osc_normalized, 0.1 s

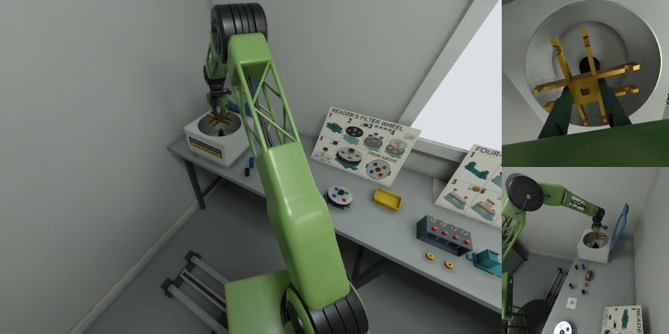R 999 151 192, 1 1 -100, -69 -72 -1, 43. Base. Head -12 46. Camera 19 178 794, 68 -14 -72, -21 -98 0

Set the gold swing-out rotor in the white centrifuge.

[-0.026, 0.002, -0.073, 0.000, 0.000, 0.000, 0.38, 0.000, 0.000, 0.000, 0.000, 0.000]
